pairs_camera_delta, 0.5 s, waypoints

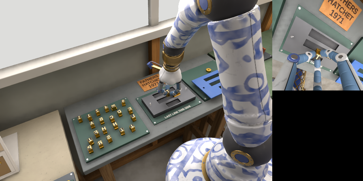R 139 3 847, 5 61 79, 88 -40 26, 15, tips 0 -14 146, 15 7 146, -14 7 147. Base. Camera 665, -6 -72 -69

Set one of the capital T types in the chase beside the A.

position x=+18 y=-8 z=+9 rotation rx=+1.1 ry=+0.9 rz=+1.1 grip=-15 thumb thumb_x=+0 thumb_y=+7 thumb_z=-3 index index_x=-12 index_y=-6 index_z=-7 middle middle_x=+13 middle_y=-6 middle_z=-7 | base forward=+0 left=+0 turn_left=+0.0
